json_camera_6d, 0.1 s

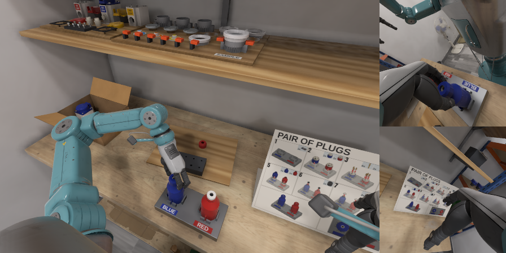R 266 170 304, 1 66 75, 80 -46 39, 96, tips 15 -12 123, 21 106 124, 4 106 125. L -51 174 604, 0 76 65, -64 -51 58, 48, tips 15 -15 125, 21 -78 126, 4 -78 125. Base. Camera 668, 0 -76 -65
{"right": {"position": [0.266, 0.170, 0.304], "rotation": [-0.603, -0.594, 0.532, 0.797, -0.458, 0.393], "gripper": 0.096, "thumb": [0.015, -0.012, 0.123], "index": [0.021, 0.106, 0.124], "middle": [0.004, 0.106, 0.125]}, "left": {"position": [-0.051, 0.174, 0.604], "rotation": [-0.769, 0.416, -0.486, -0.640, -0.505, 0.580], "gripper": 0.048, "thumb": [0.015, -0.015, 0.125], "index": [0.021, -0.078, 0.126], "middle": [0.004, -0.078, 0.125]}, "base": [0.000, 0.000, 0.000]}

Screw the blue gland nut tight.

{"right": {"position": [0.266, 0.170, 0.304], "rotation": [-0.603, -0.594, 0.533, 0.797, -0.459, 0.392], "gripper": 0.096, "thumb": [0.015, -0.012, 0.123], "index": [0.021, 0.106, 0.124], "middle": [0.004, 0.106, 0.125]}, "left": {"position": [-0.051, 0.174, 0.603], "rotation": [-0.462, 0.574, -0.676, -0.887, -0.299, 0.352], "gripper": 0.036, "thumb": [0.015, -0.021, 0.125], "index": [0.021, -0.072, 0.126], "middle": [0.004, -0.073, 0.125]}, "base": [0.000, 0.000, 0.000]}
